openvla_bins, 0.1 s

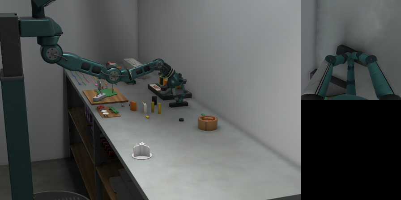R 166 0 2540, 24 93 28, -97 26 -1, 0, tips 0 -7 152, 7 4 152, -8 4 152. Base. Camera 1526, 0 -96 -27

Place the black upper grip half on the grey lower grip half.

122 128 129 128 127 133 0 128 128 128 128 128 128 128 128 128 128 128 128
